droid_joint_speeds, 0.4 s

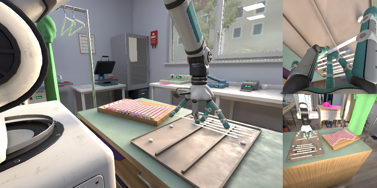R joints -5 37 96 -4 46 -1, 629 35 68, 1 -5 -100, 99 16 0, 9, tips 0 -13 147, 109 -36 133, 8 10 147, -7 10 147, -106 -35 135. Torso joints 706. Base. Camera 100 -234 299, 62 75 -21, 77 -64 -2

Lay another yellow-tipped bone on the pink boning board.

[-0.32, -0.20, 0.34, 0.03, -0.16, -0.38, 1.00, 0.000, 0.000, 0.000, 0.000, 0.000, 0.000, 0.000, 0.000, 0.000, 0.000, 0.000, 0.000, 0.000, 0.000, 0.000, 0.000, 0.000, 0.000, 0.000]
